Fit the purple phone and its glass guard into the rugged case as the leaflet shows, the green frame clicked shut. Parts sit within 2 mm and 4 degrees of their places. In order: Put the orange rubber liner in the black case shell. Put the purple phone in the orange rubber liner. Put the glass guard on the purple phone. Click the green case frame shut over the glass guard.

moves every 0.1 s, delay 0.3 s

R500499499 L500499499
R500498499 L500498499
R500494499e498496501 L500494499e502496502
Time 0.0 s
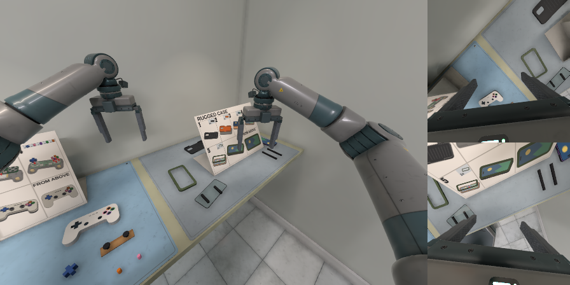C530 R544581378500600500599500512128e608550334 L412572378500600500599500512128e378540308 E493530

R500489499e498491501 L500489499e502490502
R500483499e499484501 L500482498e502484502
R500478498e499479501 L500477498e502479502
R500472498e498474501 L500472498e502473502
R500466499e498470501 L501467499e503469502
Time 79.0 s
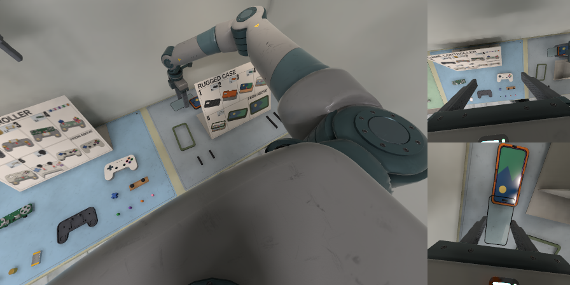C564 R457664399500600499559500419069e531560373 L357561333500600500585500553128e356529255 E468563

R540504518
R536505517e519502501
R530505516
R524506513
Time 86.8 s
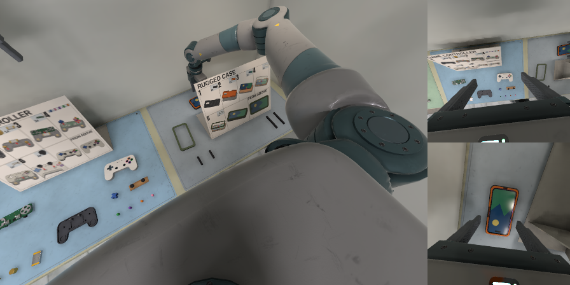C564 R477666411500600500559500419102e546561375 L357561333500600500585500553128e355529255 E468563

R457490470500494500500
R463492470500493500500
R472494471500492500500e477496495
R481496472500489500500
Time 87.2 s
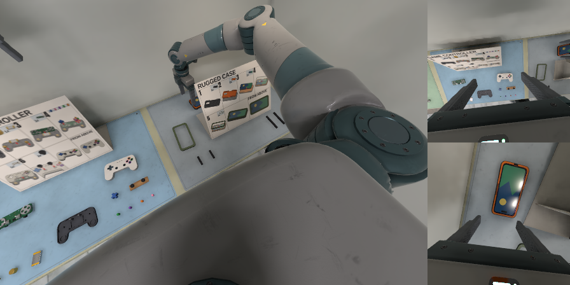C564 R463663404500600500564500423102e536560374 L357561333500600500585500553128e356529255 E468563

R488498473500486501500
R491499472500482501500
R493499473500479500500
R495499474500478500500
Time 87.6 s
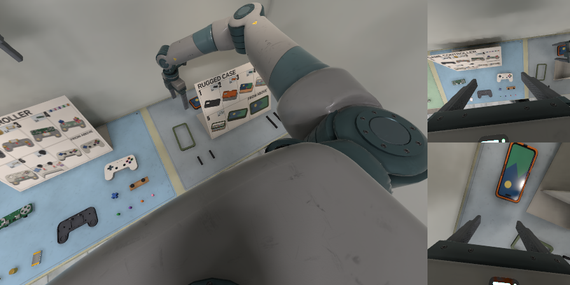C564 R453661395500600500570500429102e528558373 L357561333500600500585500553128e356529255 E468563

R495499473500478500500
R496499473500478500500
R497499472500478500500
R498498472500478500500
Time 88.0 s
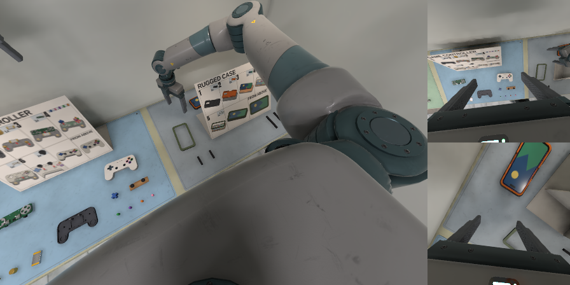C564 R449661386500600500584500446102e526557373 L357561333500600500585500553128e355529255 E468563

R499498471500478500500
R499498472500477500500
R499499471499477500500
R500500471499478500500
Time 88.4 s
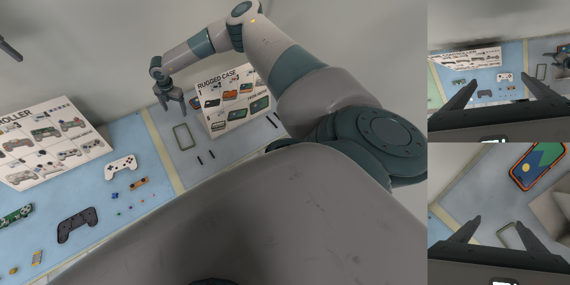C564 R448661376500600501596501472102e526557373 L357561333500600500585500553128e356529255 E468563

R504501469500478500500e495498499
R511502468500478500500
R519505466500478500500
R525508467500478499500
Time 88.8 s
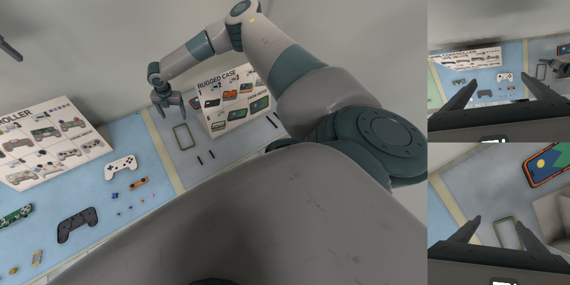C564 R448661367500600500600500498102e525556373 L357561333500600500585500553128e356529255 E468563

R527511468500479499500
R525512471500481500500
R520514476499484500500
R514514481499488500500
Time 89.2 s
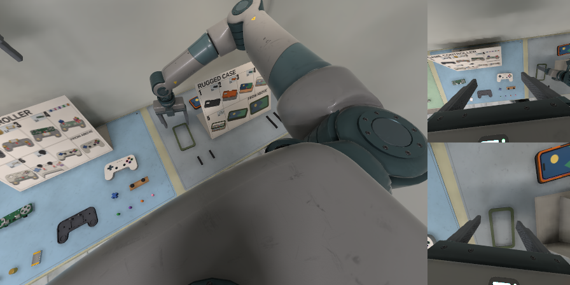C564 R453662356500600501597500523102e527555373 L357561333500600500585500553128e356529255 E468563

R508512487499492500500
R505509491500495500500
R503505495
R502502497
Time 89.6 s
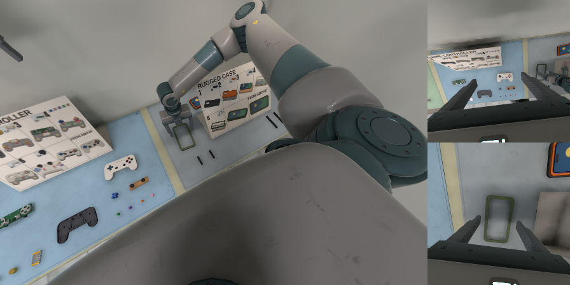C564 R459667349500600500592500540102e529557374 L357561333500600500585500553128e356529255 E468563

hold
hold
hold
hold
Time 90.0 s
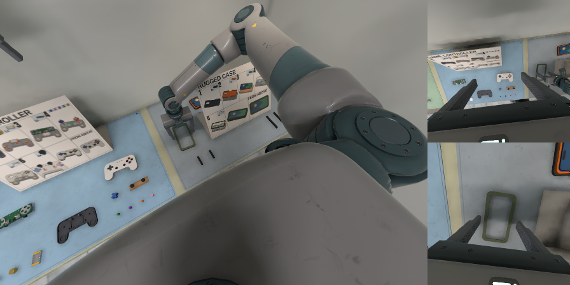C564 R460669347500600500590500543102e529559373 L357561333500600500585500553128e356529255 E468563

R500500500
R500501500
R500503500
R500504499
R500505499
R500506499500501499500
R501506499
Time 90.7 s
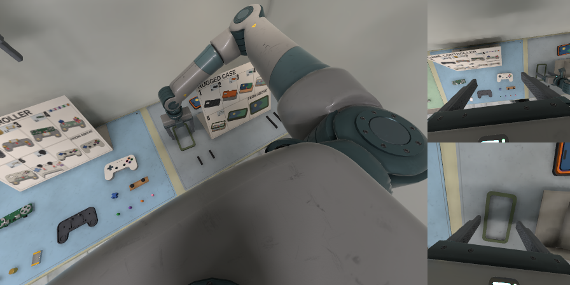C564 R460670347500600500590500543102e529559373 L357561333500600500585500553128e356529255 E468563

R501506499
R501506499
R501506499
R501506500
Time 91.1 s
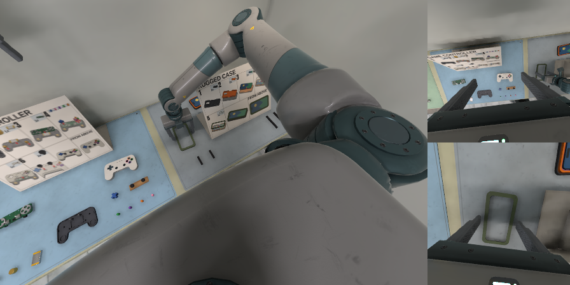C564 R460671347500600500591500542102e528561373 L357561333500600500585500553128e356529255 E468563

R501505500
hold
hold
hold
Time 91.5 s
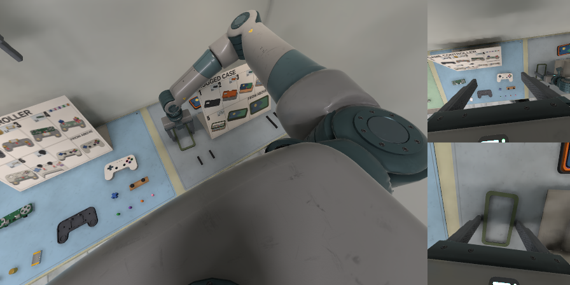C564 R460674347501600500591499542102e527562373 L357561333500600500585500553128e356529255 E468563

hold
hold
hold
R501500500
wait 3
R501499500500500500460
R501499499500500500460
R501499499500500500460
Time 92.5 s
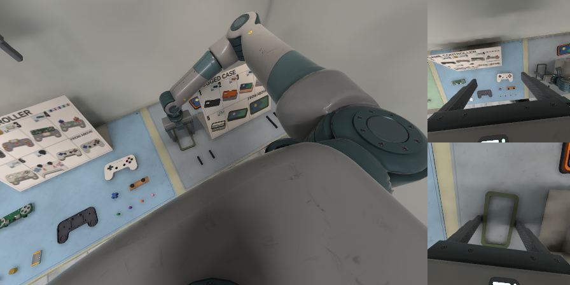C564 R460675347501600500591499542102e527563372 L357561333500600500585500553128e356529255 E468563

R501499499500500501490
R501499499500500501490
R501499500500500500490
hold
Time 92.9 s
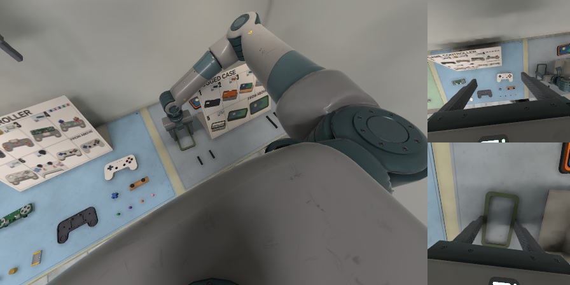C564 R460675347501600500591499542087e527563372 L357561333500600500585500553128e356529255 E468563

hold
hold
R501499499
hold
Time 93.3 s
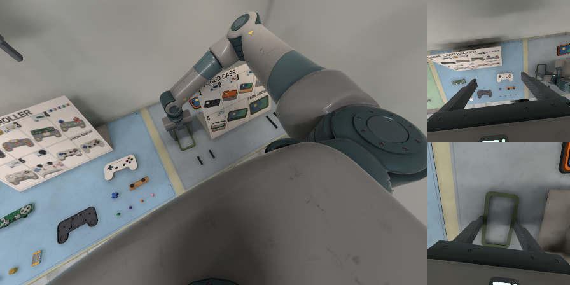C564 R460675347501600500591499542087e527563372 L357561333500600500585500553128e356529255 E468563

hold
R501495499e498496500
R501491499e500493501
R501483500e501487502
R500477501500501500500
R496475505500506500500
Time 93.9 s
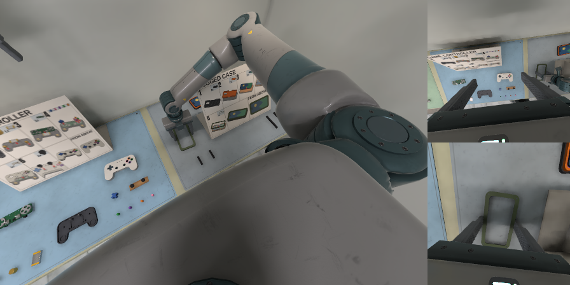C564 R460675347501600500591499542087e527563372 L357561333500600500585500553128e356529255 E468563

R491477510500512500500
R484483519500518500500
R477487527500522501500
R474491533500523501500
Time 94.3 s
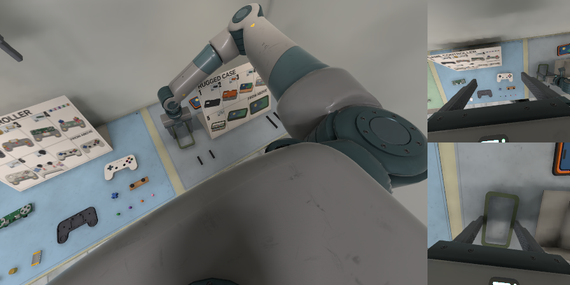C564 R459669348500600500591499540087e528558373 L357561333500600500585500553128e356529255 E468563

R476493535500524501500
R484495534500523501500
R491496532501523501500
R498498530501523501500
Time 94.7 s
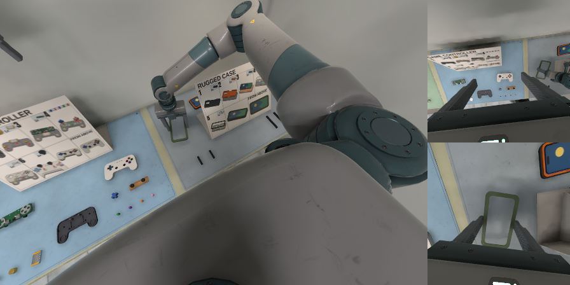C564 R454664354500600500597500522087e526557373 L357561333500600500585500553128e356529255 E468563

R501499529501524501500
R502499529500524500500e501502500
R503500529500524500500e499502499
R503499529500523500500
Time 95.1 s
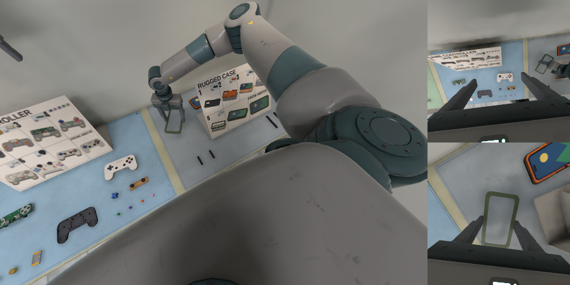C564 R448663367500600500600500492087e525558372 L357561333500600500585500553128e356529255 E468563

R504499529501523500500
R504500528501523501500
R505499528501524501500
R505499528500524501500
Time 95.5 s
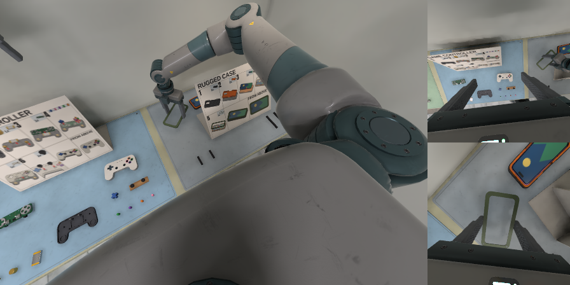C564 R448663375500600499595500469087e526558372 L357561333500600500585500553128e356528255 E468563

R505499529500523500500
R507499529500518500500
R511499528500514500500
R520500527500510500500
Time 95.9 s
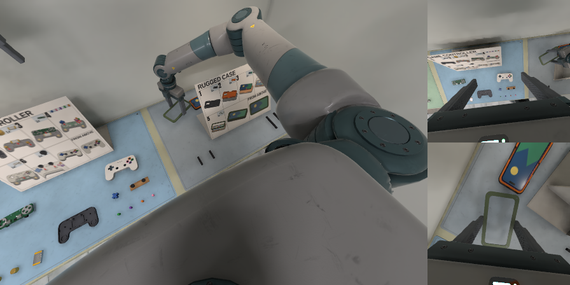C564 R449664386499600500581501442087e527560373 L357562333500600500585500553128e355529255 E468563

R529501527500508500500
R538502527500506500500
R544502527500506500500
R548502527500506500500
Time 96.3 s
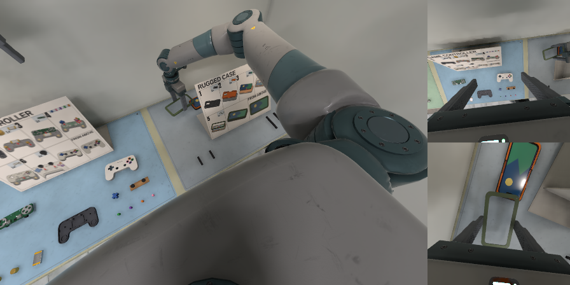C564 R453664395499600499569500427087e528561373 L357562333500600500585500553128e356529255 E468563

R550503526500506500500
R546504523500506500500
R540506519500506500500
R531508515
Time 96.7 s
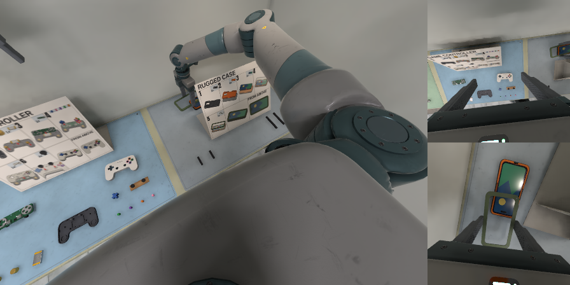C564 R465665405499600499563500423087e538562374 L357562333500600500585500553128e355529255 E468563

R523510511e507506500
R515509508
R509507504
hold
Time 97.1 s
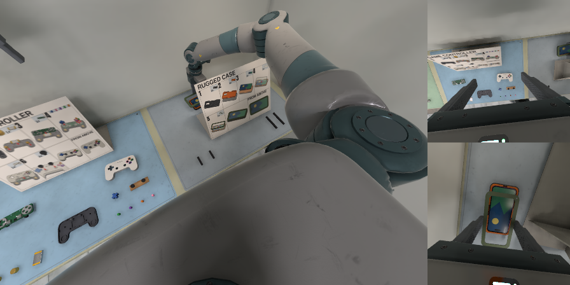C564 R478667411499600499559500419087e547563375 L357562333500600500585500553128e355529255 E468563

R503501500
hold
hold
hold
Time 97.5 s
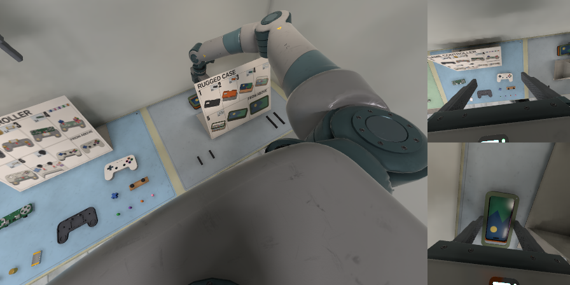C564 R483669414499600499558500419087e549563375 L357561333500600500585500553128e355529255 E468563

hold
hold
R500498498
hold
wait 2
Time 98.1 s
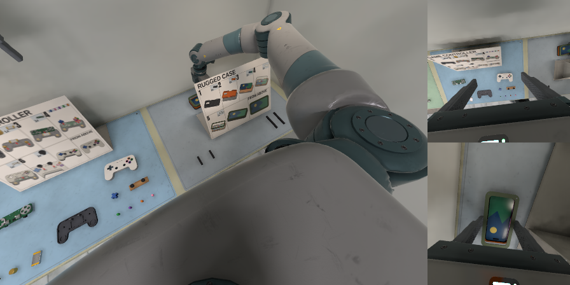C564 R483670414499600499558500418087e549563375 L357561333500600500585500553128e355529255 E468563

R500499499
hold
R500500499
R501501499
R501502500500500499500
R501503500
R501503500
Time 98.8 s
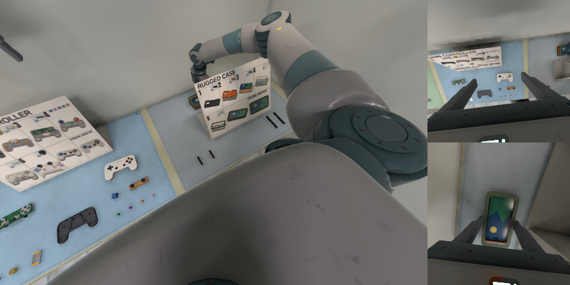C564 R483670414499600499558500418087e549563375 L357561333500600500585500553128e355529255 E468563

R501502499
hold
R501500498
hold
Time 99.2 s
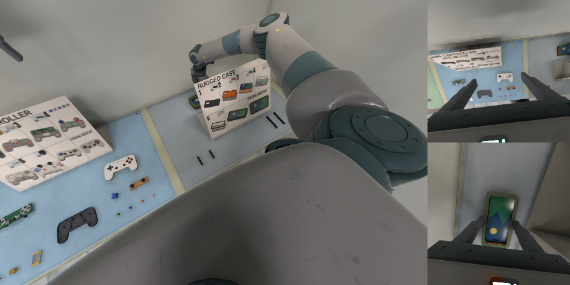C564 R483671415500600499558499418087e548564375 L357561333500600500585500553128e355529255 E468563

hold
hold
hold
hold
R501499499
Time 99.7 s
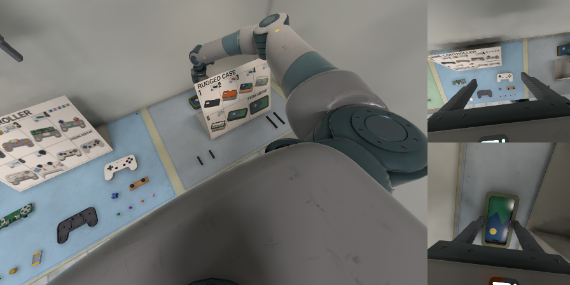C564 R483671414500600499558499418087e548564375 L357561333500600500585500553128e355529255 E468563

R501500499
R501501499
hold
R500501499
hold
R501501499
hold
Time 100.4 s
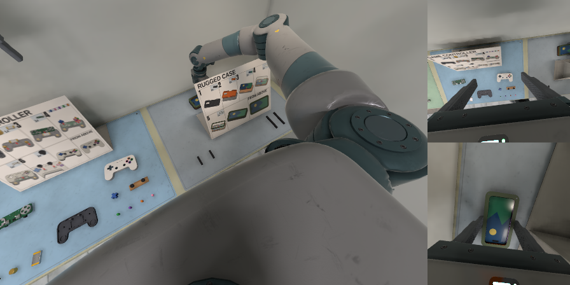C564 R483672414500600499558499418087e548565375 L357561333500600500585500553128e355529255 E468563

R501501498
hold
R501501498
R501501499
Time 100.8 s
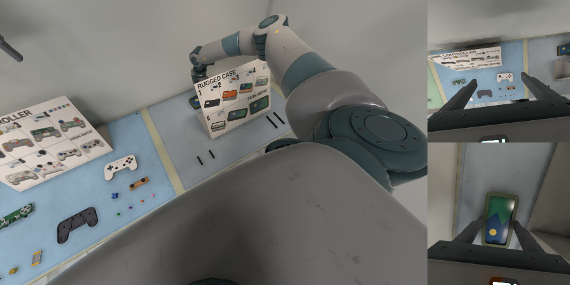C564 R483673414500600499558499419087e548565375 L357561333500600500585500553128e355529255 E468563

R501501499
R501502499
hold
hold
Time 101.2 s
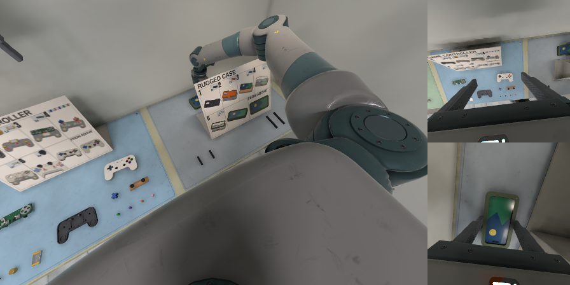C564 R483673414500600499558500418087e548565375 L357561333500600500585500553128e355529255 E468563

R501499499
hold
hold
hold
hold
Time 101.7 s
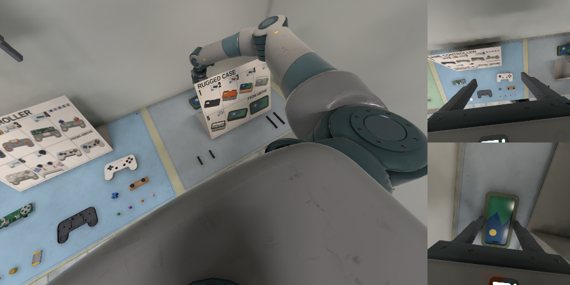C564 R483673414500600500558500418087e548565375 L357561333500600500585500553128e355529255 E468563

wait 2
R502502499
R502505499
R502508499
R502509499
R502510499
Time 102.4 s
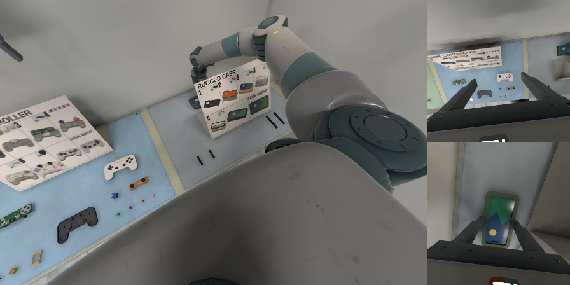C564 R483673414500600499558500419087e548565375 L357561333500600500585500553128e355529255 E468563

hold
hold
hold
hold
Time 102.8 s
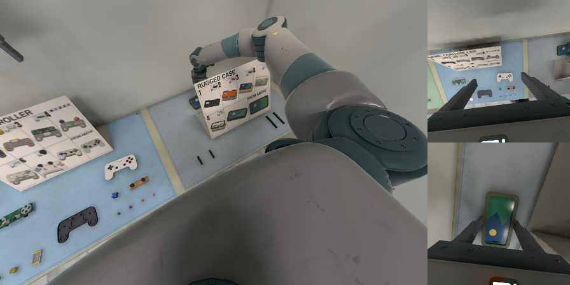C564 R483674415500600500558500419087e547566375 L357561334500600500585500553128e355529256 E468563

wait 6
R501503499
R501505499
hold
R502503498
R502502498
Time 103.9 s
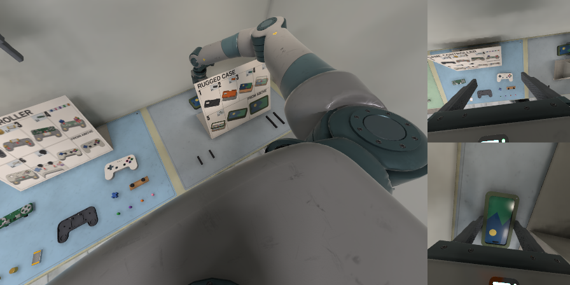C564 R483674415500600499558499419087e547566375 L357561334500600500585500553128e355529256 E468563

R502500499
R502499499
R501497499
R501496499
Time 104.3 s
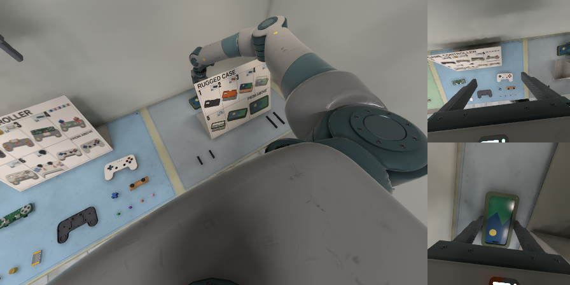C564 R483673415500600499558499419087e548566375 L357561333500600500585500553128e355529256 E468563

R501495499
R500494499
hold
hold
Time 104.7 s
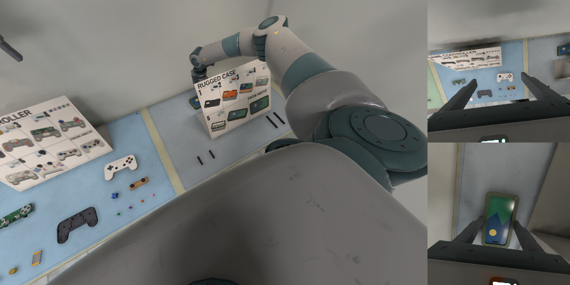C564 R484673414500600499558499419087e548566374 L357561333500600500585500553128e356529255 E468563

hold
hold
hold
hold
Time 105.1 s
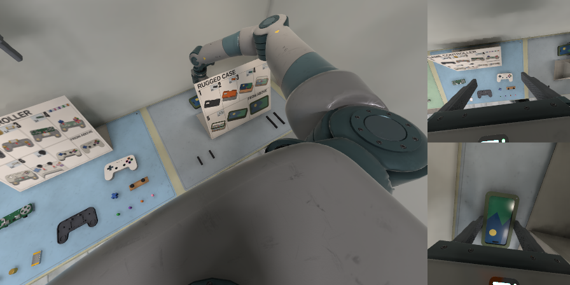C564 R484672414500600499558499418087e548565374 L357561333500600500585500553128e355529255 E468563

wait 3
R501499498
R501500498
hold
R500500499
R500500499
R500500499
R501501499
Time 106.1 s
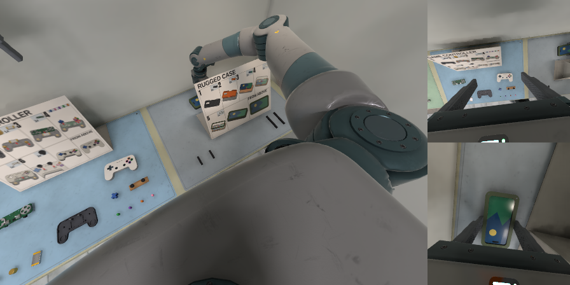C564 R484673414500600499558499418087e548565374 L357561333500600500585500553128e355529255 E468563

hold
R501501499
R500502499
R500503499
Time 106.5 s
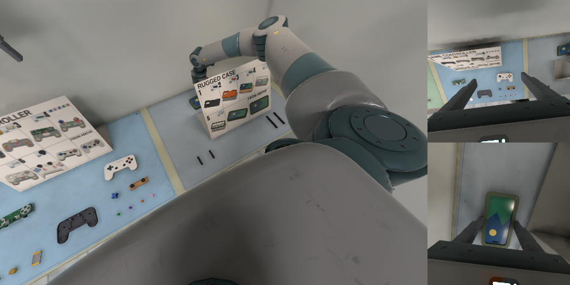C564 R484673414500600499558499418087e548566374 L357561333500600500585500553128e355529255 E468563

R501499499
hold
hold
hold
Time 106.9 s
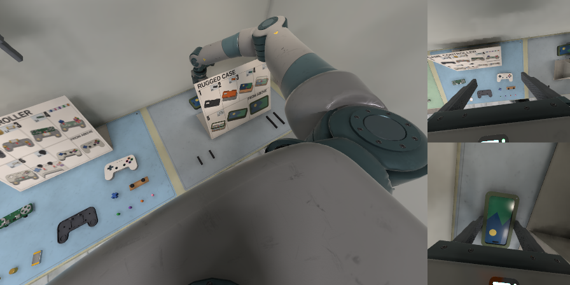C564 R483673415500600499558499418087e548566375 L357561333500600500585500553128e355529255 E468563

hold
hold
R500499499500500500521
hold
hold
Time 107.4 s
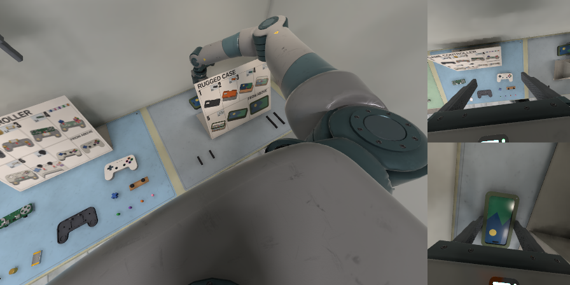C564 R484673414500600499558499418087e548566375 L357561333500600500585500553128e355529255 E468563

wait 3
R501498499
R501495499
R501491499
R501483499
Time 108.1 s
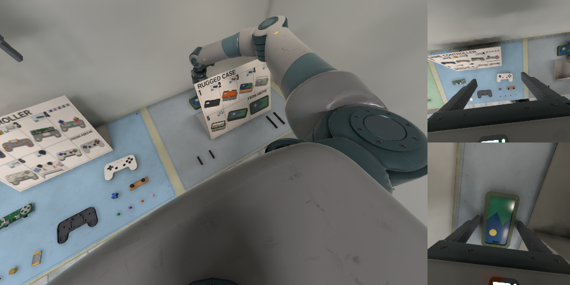C564 R483673414500600499558499418108e548566374 L357561333500600500585500553128e355529255 E468563

R501475498
R500466498
R498459498
R494457496
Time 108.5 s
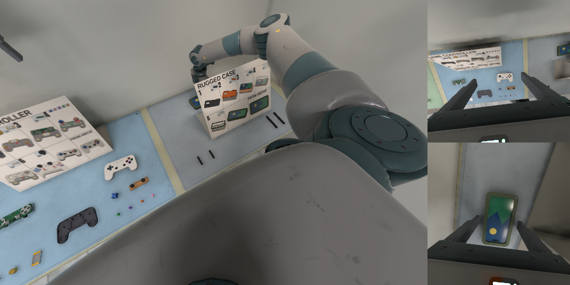C564 R484671414500600499558499418108e549564375 L357561333500600500585500553128e355529255 E468563

R490456493
R486458489
R482458486
R477460482500501500500
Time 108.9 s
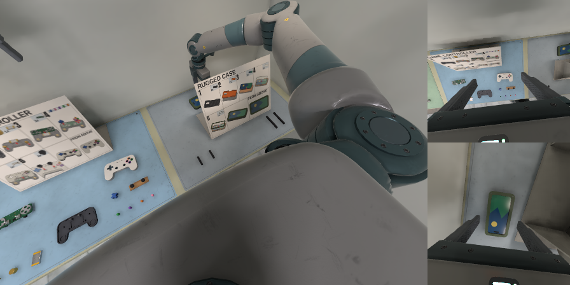C564 R482658414500600499558500418108e551558376 L357561333500600500585500553128e355529255 E468563

R473461479
R470465476e479480500 Le502500504
R469468476
R472474478
